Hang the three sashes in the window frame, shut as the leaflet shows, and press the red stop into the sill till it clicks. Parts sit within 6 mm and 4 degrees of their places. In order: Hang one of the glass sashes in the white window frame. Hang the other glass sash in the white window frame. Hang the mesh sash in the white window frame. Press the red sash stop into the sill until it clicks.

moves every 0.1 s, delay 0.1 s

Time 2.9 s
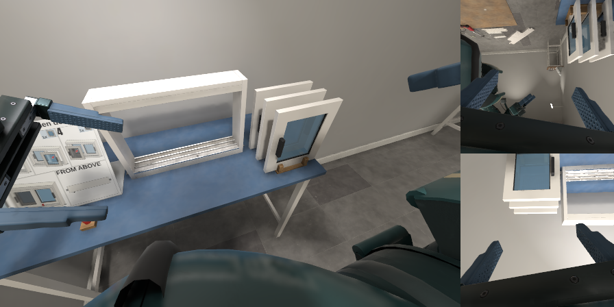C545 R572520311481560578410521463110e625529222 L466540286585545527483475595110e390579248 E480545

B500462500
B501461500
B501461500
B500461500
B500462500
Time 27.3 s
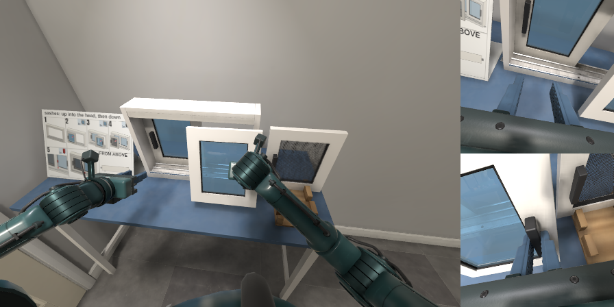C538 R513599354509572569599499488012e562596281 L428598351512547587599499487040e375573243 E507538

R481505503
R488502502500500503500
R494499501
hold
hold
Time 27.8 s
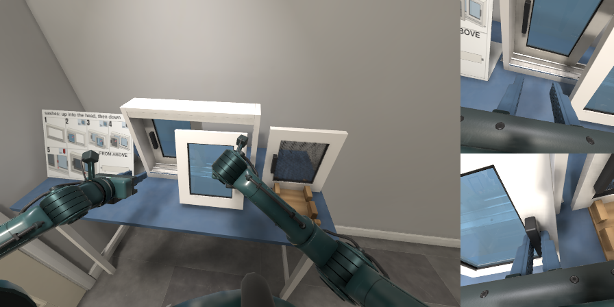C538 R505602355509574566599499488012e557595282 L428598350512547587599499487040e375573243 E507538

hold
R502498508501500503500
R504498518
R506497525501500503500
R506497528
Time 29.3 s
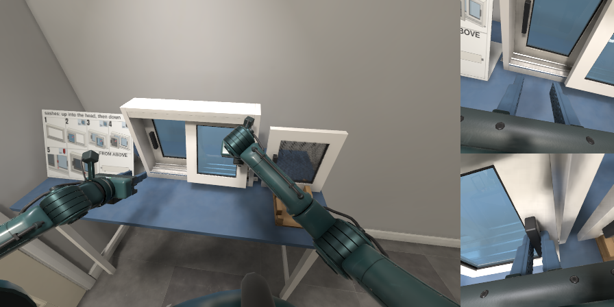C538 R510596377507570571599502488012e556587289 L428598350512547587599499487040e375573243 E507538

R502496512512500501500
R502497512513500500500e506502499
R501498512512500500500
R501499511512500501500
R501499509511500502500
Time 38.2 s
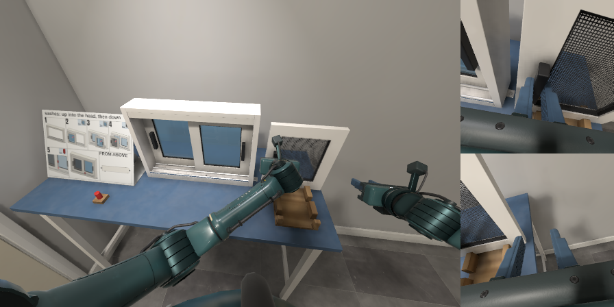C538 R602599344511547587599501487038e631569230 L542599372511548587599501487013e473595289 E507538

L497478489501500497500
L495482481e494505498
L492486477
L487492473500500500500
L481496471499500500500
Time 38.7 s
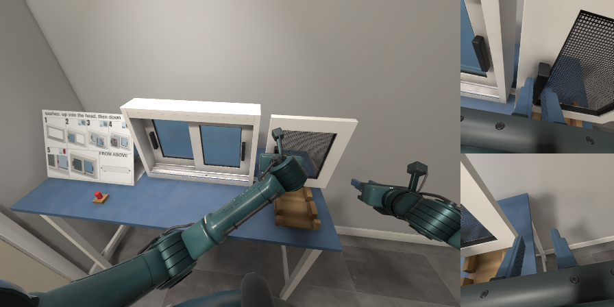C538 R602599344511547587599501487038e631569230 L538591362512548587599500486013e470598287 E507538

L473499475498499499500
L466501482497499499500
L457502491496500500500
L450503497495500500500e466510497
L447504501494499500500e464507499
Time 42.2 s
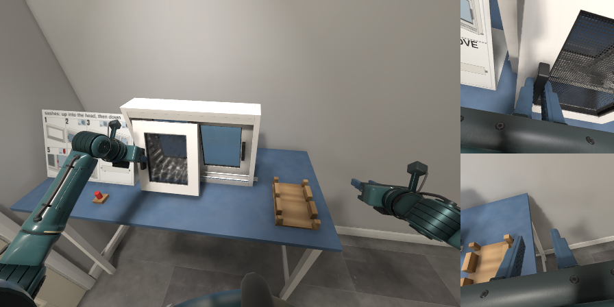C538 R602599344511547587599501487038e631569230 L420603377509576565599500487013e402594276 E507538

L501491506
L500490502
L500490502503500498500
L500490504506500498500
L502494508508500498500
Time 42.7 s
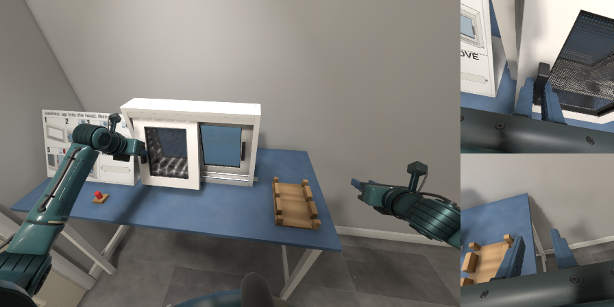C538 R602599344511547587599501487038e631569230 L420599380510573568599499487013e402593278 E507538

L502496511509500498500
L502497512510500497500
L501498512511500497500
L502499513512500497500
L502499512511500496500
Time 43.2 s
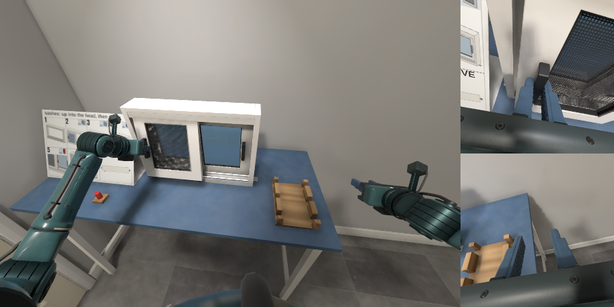C538 R602599344511547587599501487038e631569230 L421598387511558581599500487013e405597275 E507538

L502499510509500496500
L502499508508500497500
hold
hold
L501498500501501498500
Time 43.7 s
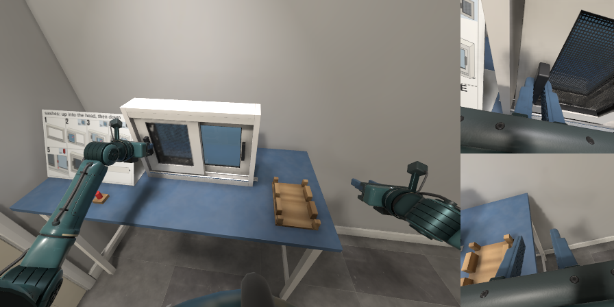C538 R602599344511547587599501487038e631569230 L421599390512550586599500487013e407599274 E507538

hold
hold
L500499500
L500501500
L500504500
L499507500500500499500
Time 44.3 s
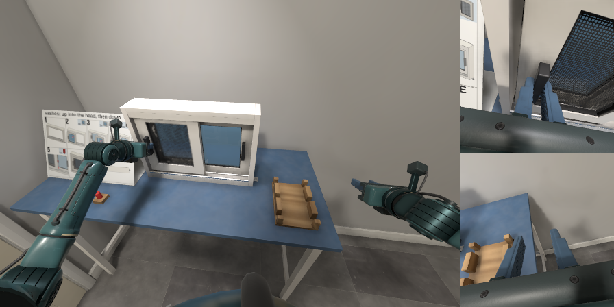C538 R602599344511547587599501487038e631569230 L421599391513549586599499486013e407600274 E507538

L497506500
L496505501500500500500
L495502501
L496500501
L497500500
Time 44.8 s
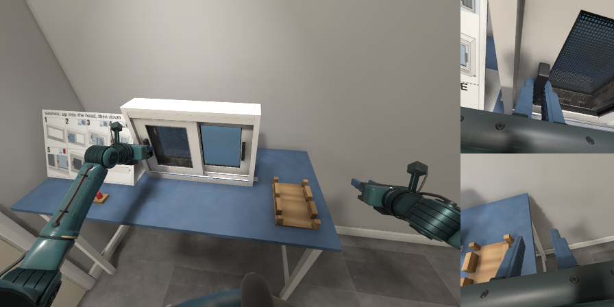C538 R602599344511547587599501487038e631569230 L420601391512549586599500486013e406600273 E507538

hold
hold
L500500501500500500515
L501500501500500500509
L502500500
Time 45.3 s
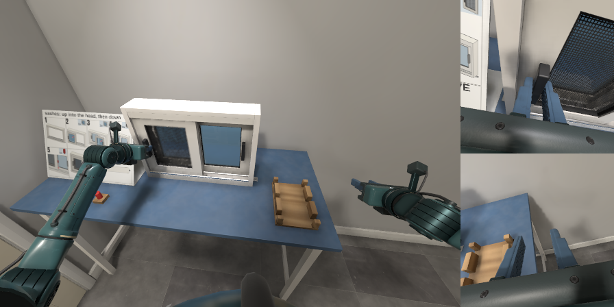C538 R602599344511547587599501487038e631569230 L419601391512548587599501486022e406600273 E507538

L502501499499501499500
L501501495
L499500489
L498499481
L497499474500499500500
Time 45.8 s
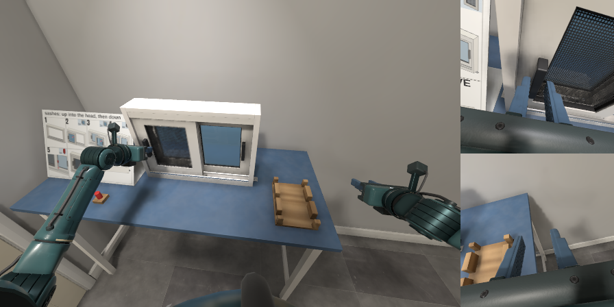C538 R602599344511547587599501487038e631569230 L419601386513549586599500485022e404600269 E507538

L494501468499498500500
L490504465498496500500
L482510463496492500500
L475516464494489499500e501508469
L470519464493487499500
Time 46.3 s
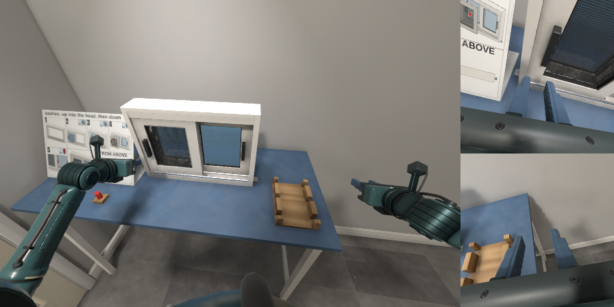C538 R602599344511547587599501487038e631569230 L412605368504554584600499497022e402604253 E507538

L469520465493486499500
L468522468492486500500
L467523473492486500508
L466526480493487499500
L465528487494487499511
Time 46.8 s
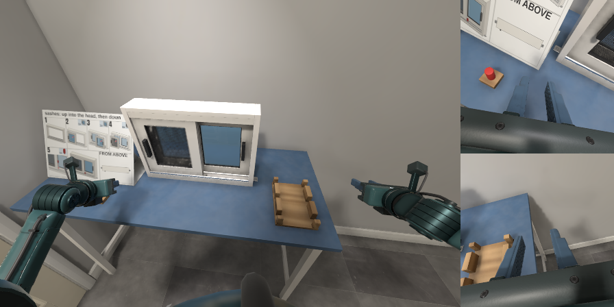C538 R602599344511547587599501487038e631569230 L394616352484564575598498522030e403606240 E507538

L466528493494488500500
L467528497494489500504
L472523498495491499500
L478518498496493499500
L489509499498496500500
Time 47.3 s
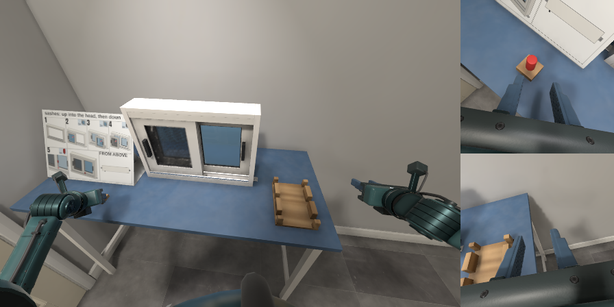C538 R602599344511547587599501487038e631569230 L378630350472571564592500539040e404607242 E507538

L497503500
hold
hold
L498502504
L496503508500500500495
L495505511
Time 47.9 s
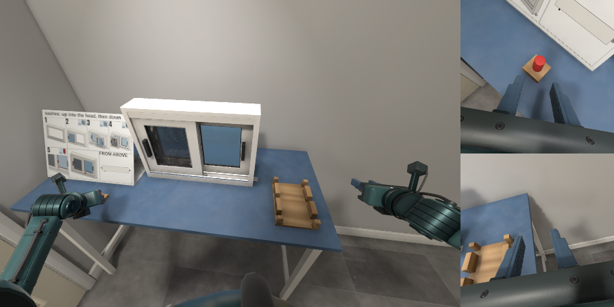C538 R602599344511547587599501487038e631569230 L377631351471571564591501540040e404607244 E507538

L494506512501499501493
L494506512
L495505511
L495504509
L497503507
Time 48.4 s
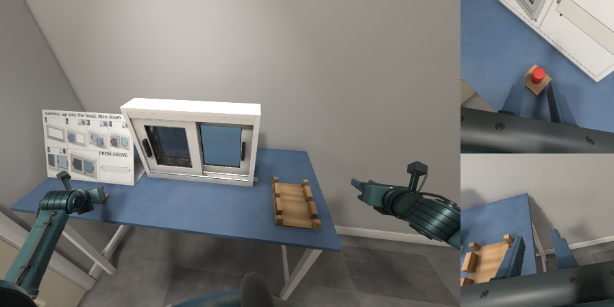C538 R602599344511547587599501487038e631569230 L374634357470571564591501541032e404606249 E507538

L498502505
L498501504500500500497
hold
hold
L500500500500500500471
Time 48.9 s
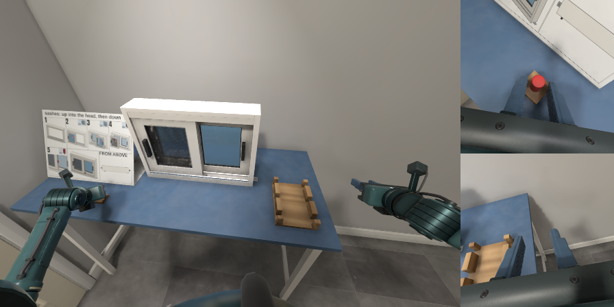C538 R602599344511547587599501487038e631569230 L373635359470571564591501541029e404606251 E507538

hold
hold
hold
hold
hold
L500495500
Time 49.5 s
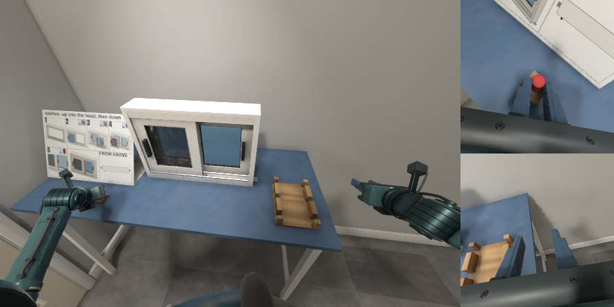C538 R602599344511547587599501487038e631569230 L373635359470571564591501541017e404606251 E507538

L501490500
L504486500
L510485500
L519485501500498500500
L530488502500497500500
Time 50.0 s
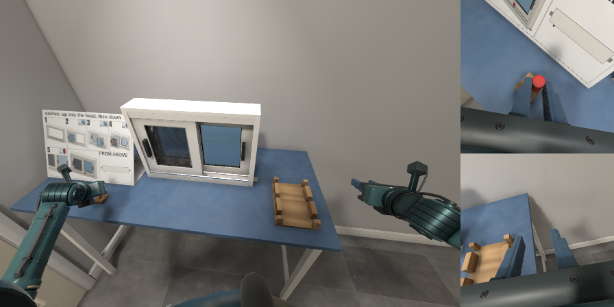C538 R602599344511547587599501487038e631569230 L377628359470571564591501542017e405606252 E507538

L541491503500496500500
L548494503500496500500
L551495503500496500500
L553495503499496500500
L554495503499496500500
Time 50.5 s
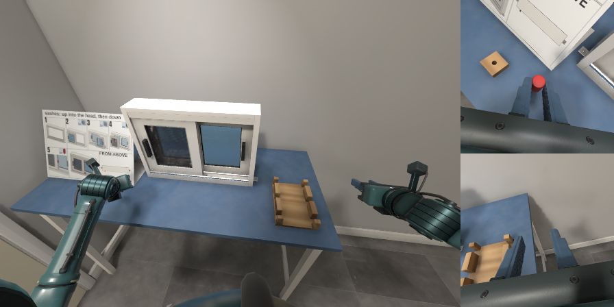C538 R602599344511547587599501487038e631569230 L403624361465571561587501549017e418612257 E507538

L554496503500496500500
L554496503500495500500
L553496503500495500500
L552496504500496500500
L551497505500496500500
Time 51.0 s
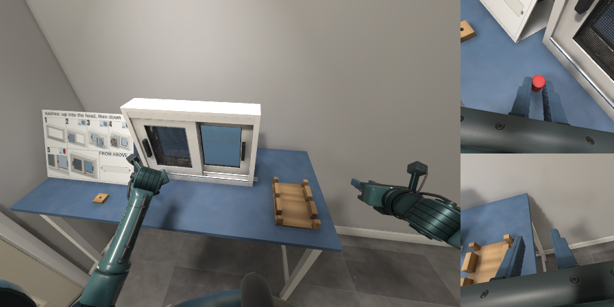C538 R602599344511547587599501487038e631569230 L432622362460571558583501556017e437614265 E507538

L549498507500496500500e530496517
L547499509500497500500
L544500511500497500500
L543501512500497500500
L542501512500497500500
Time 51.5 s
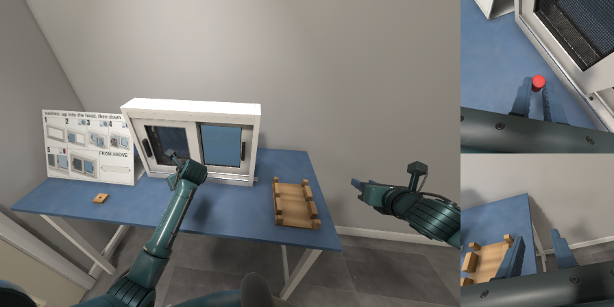C538 R602599344511547587599501487038e631569230 L457621368455571555578501562017e454611274 E507538

L543501512500497500500
L544501512500497500500
L542501512500497500500
L535501512500497499500
L527501513500498499500e513481519
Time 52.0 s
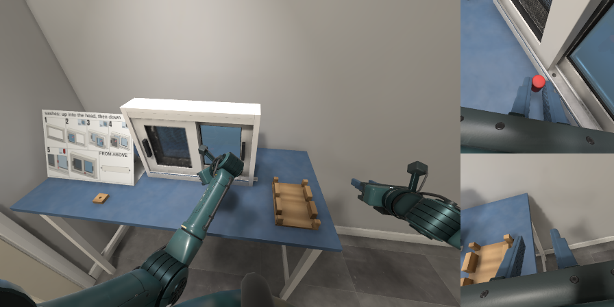C538 R602599344511547587599501487038e631569230 L479622374452571552574501567017e469601283 E507538

L516502514500498500500e502484520
L504503515e499487517
L495504514e497492511
L490503513
R500500500 L489503512
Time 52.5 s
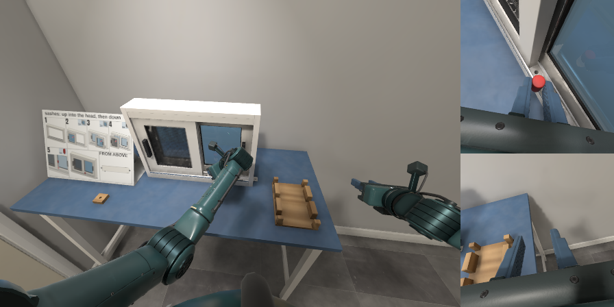C538 R602599344511547587599501487038e631569230 L481623382451571551573501569017e469595291 E507538

L491503509
L495501505
hold
hold
L498502502
L496504503501499499500
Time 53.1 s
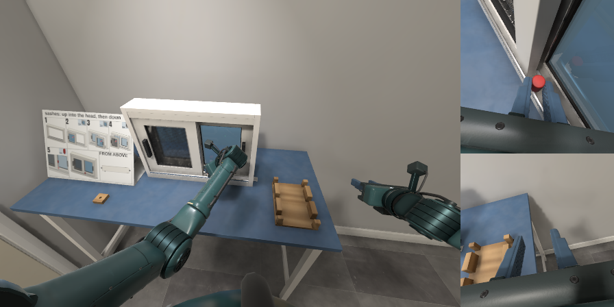C538 R602599345511547587599501487038e631569230 L478624385451571551573501568017e468594292 E507538

L495505504
L496506504
L496506504
L497505503
L498504502
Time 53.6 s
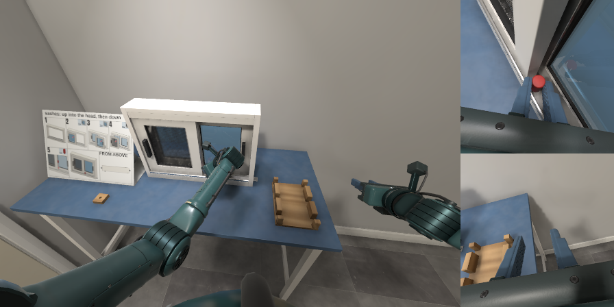C538 R602599344511547587599501487038e631569230 L476627387451571551572500569017e467594293 E507538

L498504502
L499504502
L500504501
L500504500
L500505500
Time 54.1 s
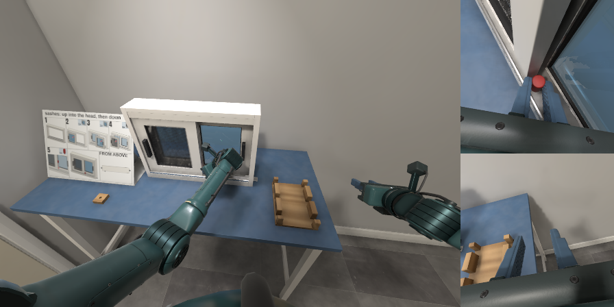C538 R602599345511547587599501487038e631569230 L475629388451570551572500569017e467594293 E507538

L500504501
hold
hold
L500505500
L500507500
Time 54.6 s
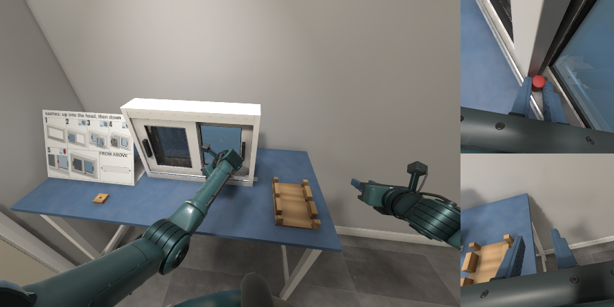C538 R602599345511547587599501487038e631569230 L475630388451570551572500569017e467594294 E507538

L500508501
L500510501
L500511501
L500512501
hold
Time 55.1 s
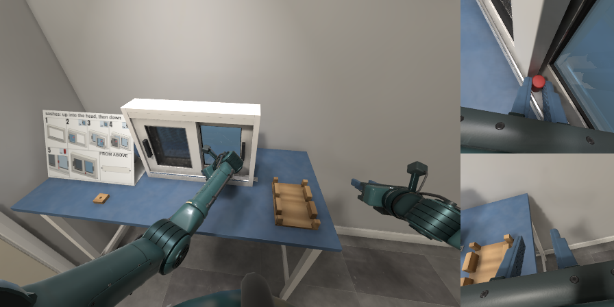C538 R602599345511547587599501487038e631569230 L475631388450570552572500569017e467594294 E507538

hold
L500506501
L500503501
L500500500
L500497500
L500496500
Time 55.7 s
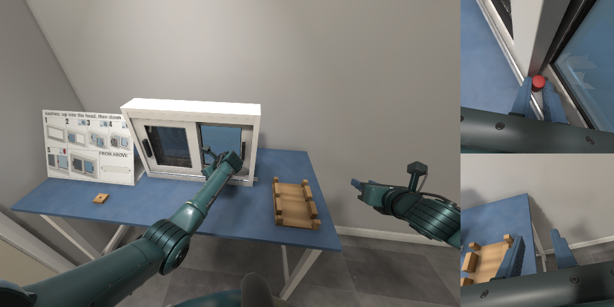C538 R602599344511547587599501487038e631569230 L475631387451570551572500569017e467594293 E507538

hold
hold
L500497500501500500515
L500498500501500500505
hold
